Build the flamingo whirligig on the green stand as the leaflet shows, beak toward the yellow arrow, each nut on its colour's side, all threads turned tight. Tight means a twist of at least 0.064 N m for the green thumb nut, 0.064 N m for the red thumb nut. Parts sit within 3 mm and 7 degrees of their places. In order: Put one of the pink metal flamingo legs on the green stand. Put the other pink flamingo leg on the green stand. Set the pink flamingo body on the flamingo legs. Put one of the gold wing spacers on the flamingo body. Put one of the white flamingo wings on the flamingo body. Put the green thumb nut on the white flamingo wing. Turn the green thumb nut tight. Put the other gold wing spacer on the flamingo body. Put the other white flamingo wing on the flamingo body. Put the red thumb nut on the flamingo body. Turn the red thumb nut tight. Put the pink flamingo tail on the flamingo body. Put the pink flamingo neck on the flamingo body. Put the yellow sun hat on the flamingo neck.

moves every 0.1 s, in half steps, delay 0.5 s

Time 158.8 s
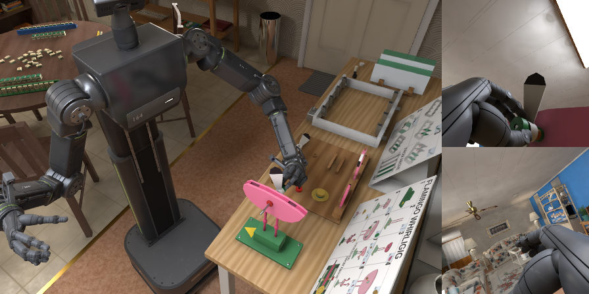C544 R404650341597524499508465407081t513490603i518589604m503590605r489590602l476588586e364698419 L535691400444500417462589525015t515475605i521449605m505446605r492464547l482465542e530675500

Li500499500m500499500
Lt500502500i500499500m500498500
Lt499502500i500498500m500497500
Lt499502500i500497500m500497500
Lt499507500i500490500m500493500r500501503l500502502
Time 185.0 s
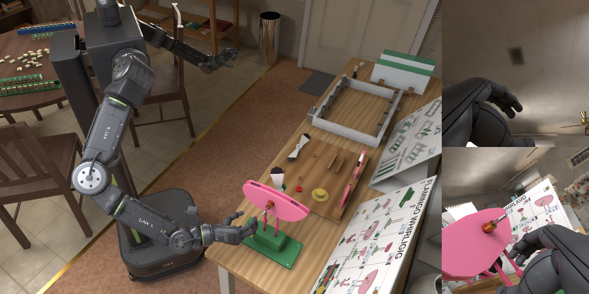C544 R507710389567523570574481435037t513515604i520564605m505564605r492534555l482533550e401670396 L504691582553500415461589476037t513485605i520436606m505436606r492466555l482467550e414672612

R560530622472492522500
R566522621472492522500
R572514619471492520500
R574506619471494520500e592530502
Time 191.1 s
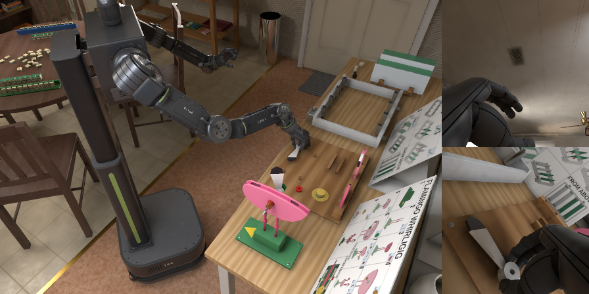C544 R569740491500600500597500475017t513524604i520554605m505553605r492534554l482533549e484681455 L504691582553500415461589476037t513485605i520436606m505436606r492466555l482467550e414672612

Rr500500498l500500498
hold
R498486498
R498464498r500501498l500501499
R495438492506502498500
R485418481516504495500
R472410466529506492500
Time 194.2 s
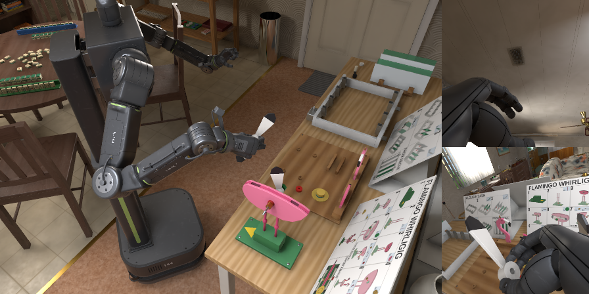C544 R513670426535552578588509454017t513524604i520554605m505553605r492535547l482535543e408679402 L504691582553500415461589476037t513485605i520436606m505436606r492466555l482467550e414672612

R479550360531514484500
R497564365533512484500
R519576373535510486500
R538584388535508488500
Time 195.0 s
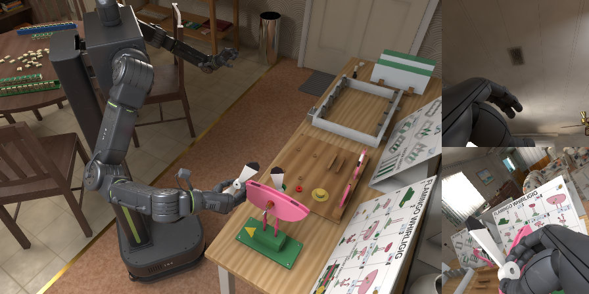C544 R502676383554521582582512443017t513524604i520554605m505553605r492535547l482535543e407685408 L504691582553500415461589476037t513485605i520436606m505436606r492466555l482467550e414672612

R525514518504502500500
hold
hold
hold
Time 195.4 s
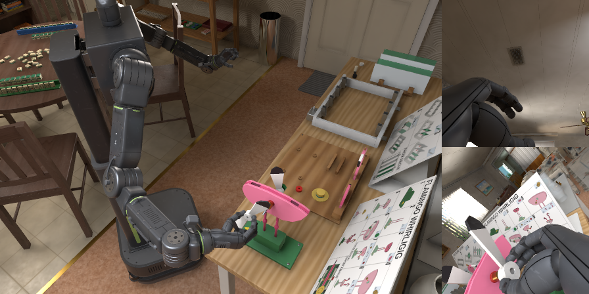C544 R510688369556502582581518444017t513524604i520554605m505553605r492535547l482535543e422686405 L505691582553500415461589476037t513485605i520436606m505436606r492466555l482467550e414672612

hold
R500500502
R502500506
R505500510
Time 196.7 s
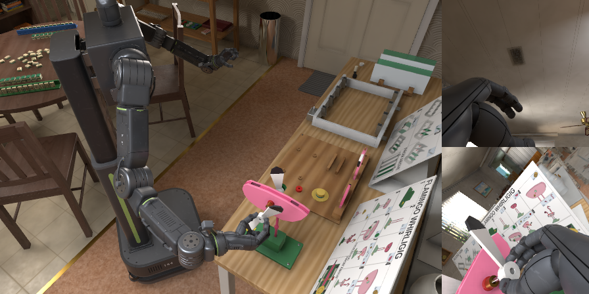C544 R516691373557500582580520444017t513524604i520554605m505553605r492535547l482535543e424688407 L504691582553500415461589476037t513485605i520436606m505436606r492466555l482467550e414672612

R505500514
R507500513
R507498513
R507498513
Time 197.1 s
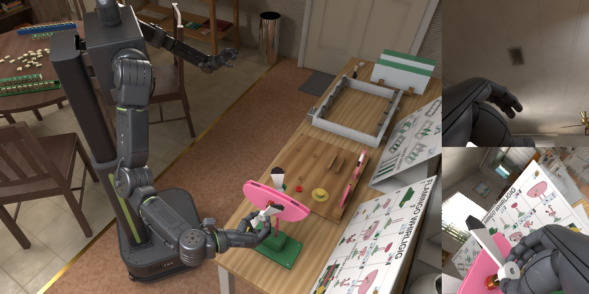C544 R517691374558500581580520443017t513524604i520554605m505553606r491536547l482535543e424689408 L504691582553500415461589476037t513485605i520436606m505436606r492466555l482467550e414672612

R507498513
R507500513
R505500510
R501500508
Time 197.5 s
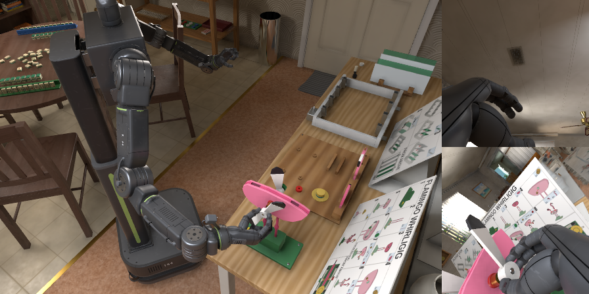C544 R519691377558500581580520443017t513524604i520554605m505553606r491536547l482535543e424690409 L504691582553500415461589476037t513485605i520436606m505436606r492466555l482467550e414672612

hold
hold
hold
Rt501508498i499495499m500497499
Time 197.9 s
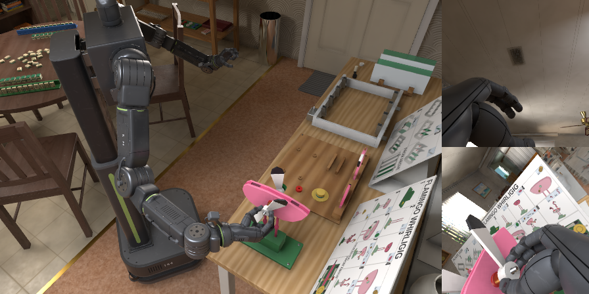C544 R520691379559500581579520443017t513524604i520554605m505553606r491536547l482535543e424690410 L504691582553500415461589476037t513485605i520436606m505436606r492466555l482467550e414672612

Rt500502500i500499500m500499500
Rt500499500i500501500m500501500
Rt500499500i500501500m500502500
Rt500498500i500502500m500502500
Rt500498500i500502500m500503500
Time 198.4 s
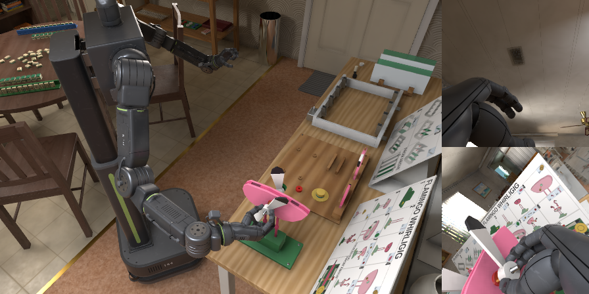C544 R521691379559500581579520443017t513524604i520554605m505553606r491536547l482535543e424690410 L504691582553500415461589476037t513485605i520436606m505436606r492466555l482467550e414672612

Rt500494500i500506500m500508500r500500501l500500501
Rt500494500i500507500m500509500r500498503l500499503
Rr500498505l501497504
Rr500499503l501498504
R498498500l500500503
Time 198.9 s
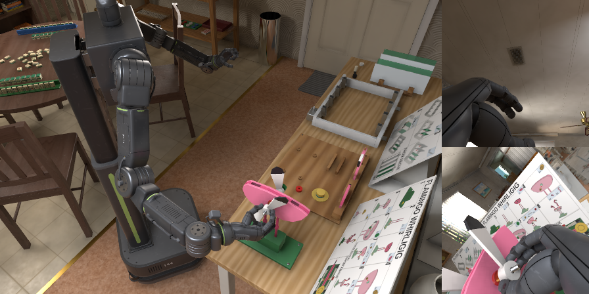C544 R521691379558500581580520443021t513522605i520556605m505555606r491536547l482535543e424690410 L505691582553500415461589476037t513485605i520436606m505436606r492466555l482467550e414672612

Rt500499500m500500499r500500502l500500502
hold
Rl501500501
R494498496r500500502l501500502
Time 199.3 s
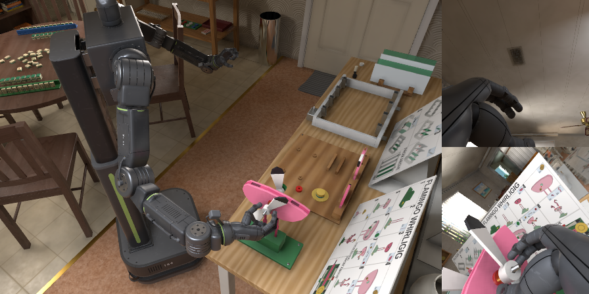C544 R521691379558500581580520443035t513516605i520563605m505564606r491534551l482533546e424690410 L504691582553500415461589476037t513485605i520436606m505436606r492466555l482467550e414672612

R481500479
R464504464496500502500r500500502l500500501
R444524464487500509500
R431544475475500516500
R428562497466498524500
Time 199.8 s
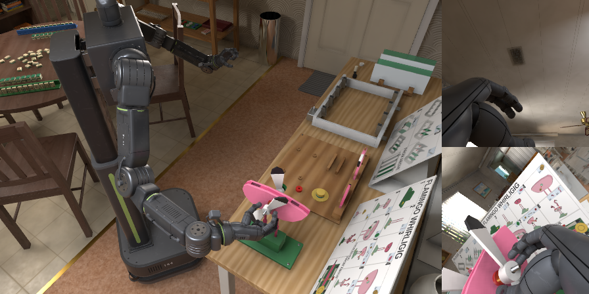C544 R521691379559500581580520443036t513515604i520563605m505564605r491534553l482533549e424690410 L504691582553500415461589476037t513485605i520436606m505436606r492466555l482467550e414672612

R431570513462498528500
R440576530462496530500
R449580543462496532500
R462582558462494532500
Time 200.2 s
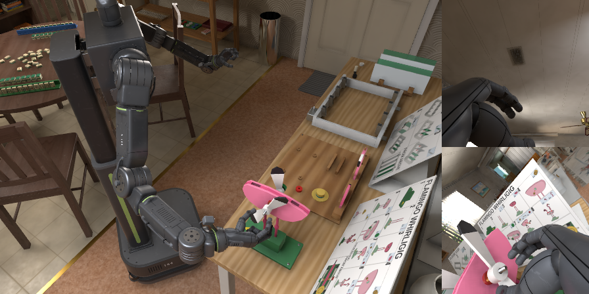C544 R514695374558507581579520441036t513515604i520563605m505564605r491534555l482533550e420689409 L505691582553500415461589476037t513485605i520436606m505436606r492466555l482467550e414672612

R471582572462490532500
R486578591462488528500e454498527
R499574606464484524500
R514564617465482520500
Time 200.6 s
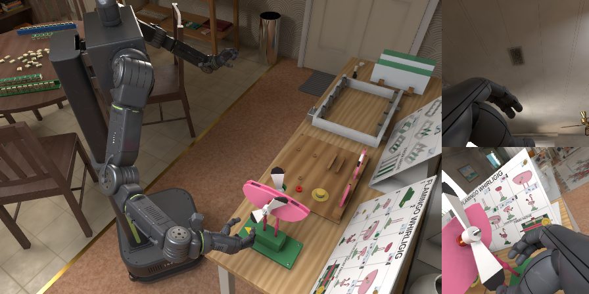C544 R504707377554532577576519438036t513515604i520563605m505564605r491534555l482533550e410688411 L504691582553500415461589476037t513485605i520436606m505436606r492466555l482467550e414672612

R528552624467478516500
R542538627467476512500
R554528628469476508500
R564516625468476504500
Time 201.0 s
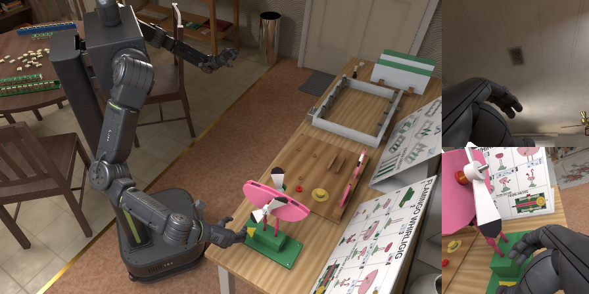C544 R500720388545554572576519438036t513515604i520563605m505564605r491534555l482533550e404688415 L504691582553500415461589476037t513485605i520436606m505436606r492466555l482467550e414672612

R574506621468476504500
R587498612464476504500e582538532
R600490599462478505500e602538531
R609486581457480507500
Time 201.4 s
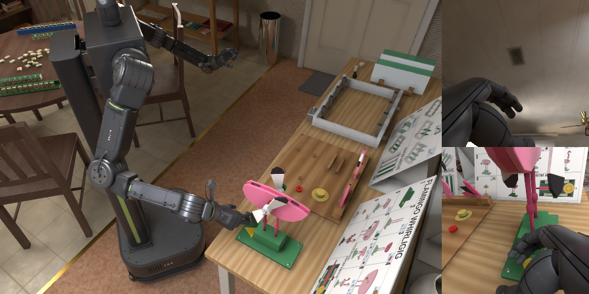C544 R506729410530571563582514445036t513515604i520563605m505564605r491534555l482533550e403691420 L504691582553500415461589476037t513485605i520436606m505436606r492466555l482467550e414672612

R616484566455484509500
R617484548453486509500
R618486534453486511500
R615490524453484511500
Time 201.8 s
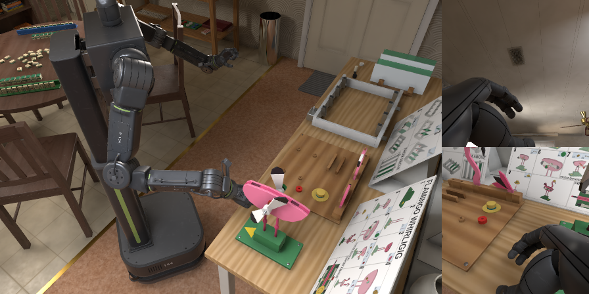C544 R519731429520583552589507455036t513515604i520563605m505564605r491534555l482533550e414697425 L504691582553500415461589476037t513485605i520436606m505436606r492466555l482467550e414672612

R611494514455482513500
R604500507457482513500
R592508502461482513500
R566528498469486510500
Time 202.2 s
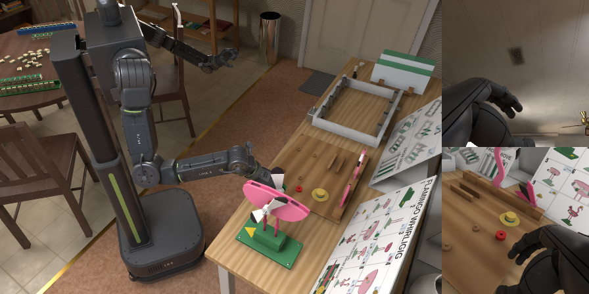C544 R537729437512594531592501462036t513515604i520563605m505564605r491534555l482533550e436699428 L504691582553500415461589476037t513485605i520436606m505436606r492466555l482467550e414672612

R540544497480490505500
R516540497
hold
R498508500500498500500
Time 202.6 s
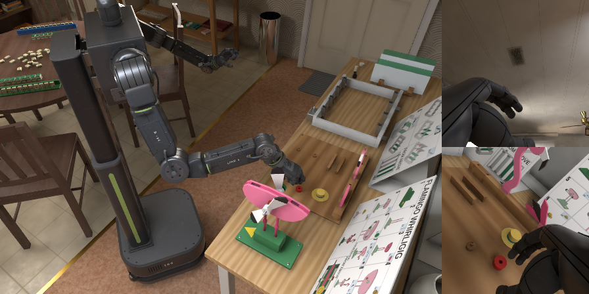C544 R554730439502600508596500471036t513515604i520563605m505564605r491534555l482533550e457695430 L505691582553500415461589476037t513485605i520436606m505436606r492466555l482467550e414672612

R498502500
hold
hold
R498512500
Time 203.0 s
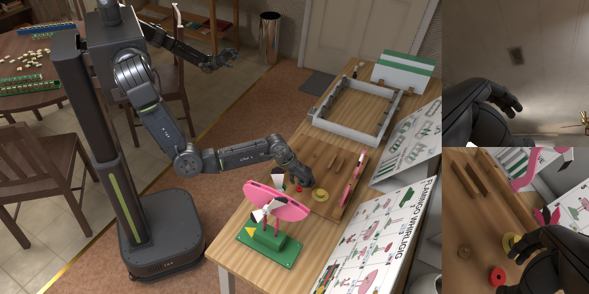C544 R560735438500600499597500475036t513515604i520563605m505564605r491534555l482533550e462693432 L504691582553500415461589476037t513485605i520436606m505436606r492466555l482467550e414672613

R498528500
R498538500
R498538500
R498526500
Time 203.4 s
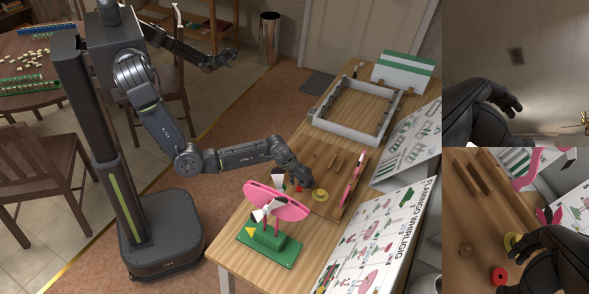C544 R560736438499600499597500476036t513515604i520563605m505564605r491534555l482533550e463693432 L504691582553500415461589476037t513485605i520436606m505436606r492466555l482467550e414672612

R498514500
hold
hold
hold
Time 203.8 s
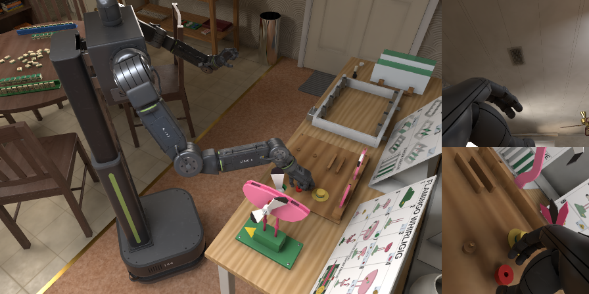C544 R560741438499600499597501476036t513515604i520563605m505564605r491534555l482533550e463693433 L504691582553500415461589476037t513485605i520436606m505436606r492466555l482467550e414672612

Rt500503500i499496500m500497500
Rt500505500i499494500m500496500
Rm500496500
Rt500505500i500494500m500496500
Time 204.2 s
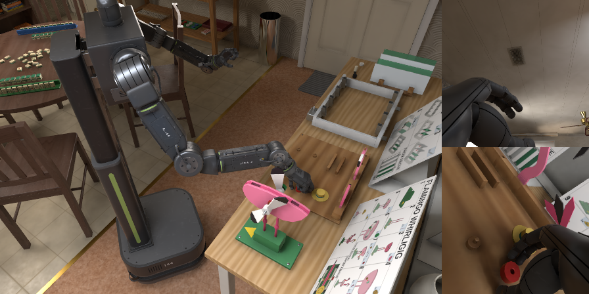C544 R560743438499600499597500476036t513515604i520563605m505564605r491534555l482533550e463693433 L504691582553500415461589476037t513485605i520436606m505436606r492466555l482467550e414672612

Rt500504500i500495500m500496500
Rt500504500i500494500m500496500
Rt500504500i500494500m500496500
Rt500499500i500499500m500496501
Ri500500499m500496500
Rt500503499i500496499m500500499
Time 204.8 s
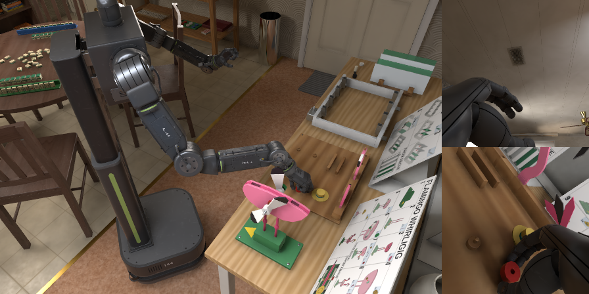C544 R560743438499600499597500476024t513521605i520556606m505559605r491534555l482533550e463693433 L504691582553500415461589476037t513485605i520436606m505436606r492466555l482467550e414672612

Rt500510498i499494499m500499499r500500499l500500499
Rt501513497i499493499m500498499r500500497l501500498
Rt501508499i499495499m500498500
Rt501508498i499494498m500497499l501500498
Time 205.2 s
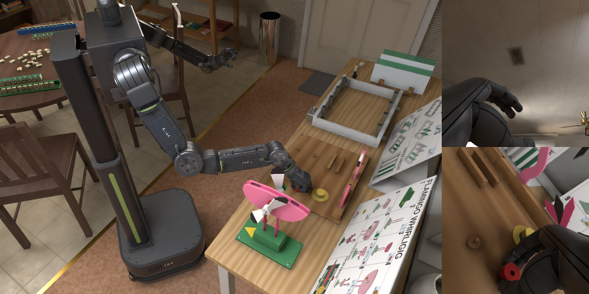C544 R560743438499600499597500476021t513521605i520553606m505554606r491534555l482533550e463693433 L504691582553500415461589476037t513485605i520436606m505436606r492466555l482467550e414672612

Rt501509498r500500498l500500498
Rt501510498i499493498m500496499r500500498
Rr500500498l500500498
Rm500496498r500500498
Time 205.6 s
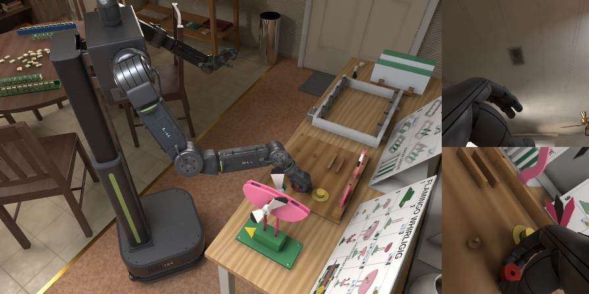C544 R560743438499600499597500476018t512523604i520552606m505555605r491534554l482533549e463693433 L504691582553500415461589476037t513485605i520436606m505436606r492466555l482467550e414672612

Rt501511497r500500498l501501498
R498484500502500500500r500501498
R498458500502500498500t502512497r500501498l500501498
R490432503504492494500
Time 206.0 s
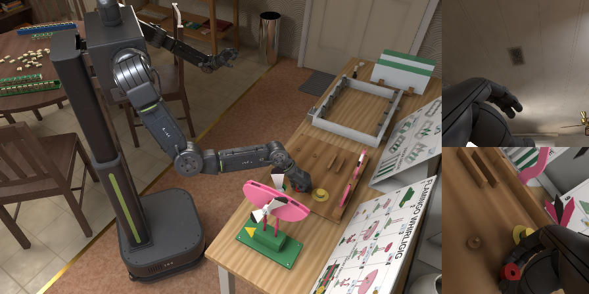C544 R560743438499600499597500476018t512523605i520552606m505554605r491534551l482533547e463693433 L504691582553500415461589476037t513485605i520436606m505436606r492466555l482467550e414672612

R477416509509480491500i498493498
R465408516511468487500r500501499l500501499
R454408523513460483500t501513496i498492497m500495498
R448408529515458483500i499491497m500495499
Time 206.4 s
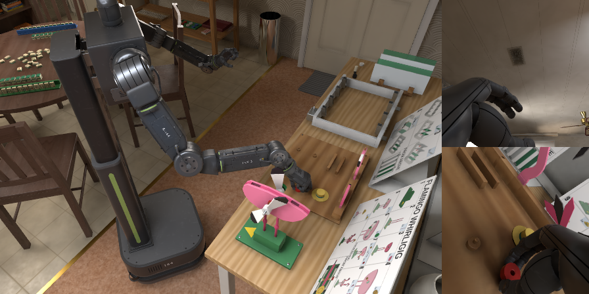C544 R560741438499600500597500476018t513523605i520552606m505554605r492534549l482534544e462693433 L504691582553500415461589476037t513485605i520436606m505436606r492466555l482467550e414672612

R444408534517456483500r500501499
R439408536517454483500
R435406536517454483500
R431406537517454485500
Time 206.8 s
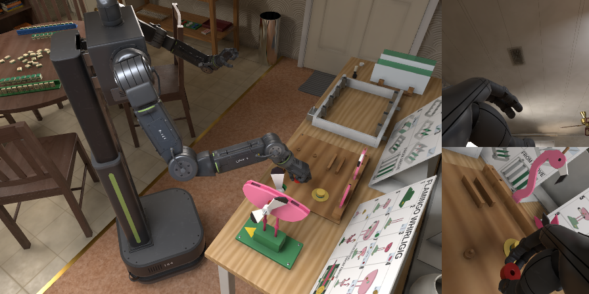C544 R556727441506600505599495489018t513523605i520552606m505554605r492535547l482535543e457693426 L504691582553500415461589476037t513485605i520436606m505436606r492466555l482467550e414672612

R429402537517454485500
R427400537517454485500
R427398539517454485500
R427398539517454487500
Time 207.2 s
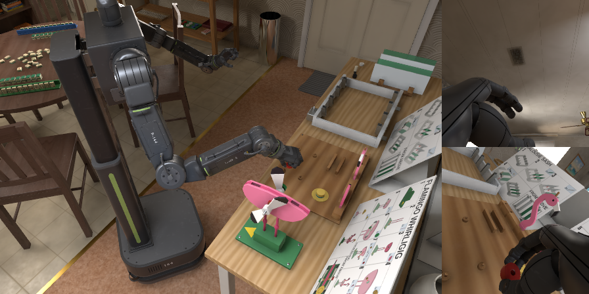C544 R547712446513598515598485512017t513523604i521551606m506554605r492536547l482535543e449692417 L504691582553500415461589476037t513485605i520436606m505436606r492466555l482467550e414672612

R427396539517454487500
R427396539517454487500t502513497m499495498
R427394539517454487500e499468462
R431404535515458487500e503462460
